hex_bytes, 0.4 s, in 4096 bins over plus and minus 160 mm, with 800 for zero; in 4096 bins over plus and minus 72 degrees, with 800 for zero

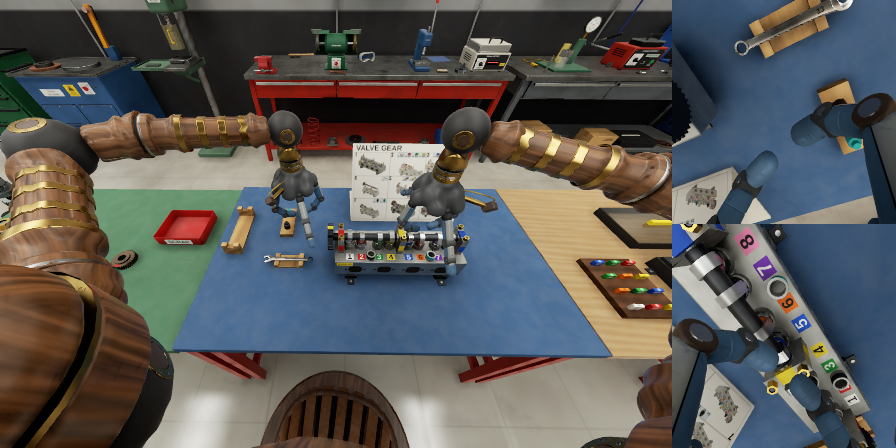R 243 482 408, 1 100 0, -98 0 -19, 21, tips 0 -20 163, 144 0 159, 0 21 163, -144 0 160. L -118 531 516, 1 100 -1, -94 0 -33, 24, tips 0 22 163, 146 0 158, 0 -22 163, -146 0 158. Base. Head 10 48. Camera 689, 0 75 66, 100 0 0

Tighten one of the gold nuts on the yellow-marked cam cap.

7979E293B7FE7FE74FE478008008008008008008008008008008008004B0A25AAD7F68078F6E0D800800800800800800800800800800800800800800800800800
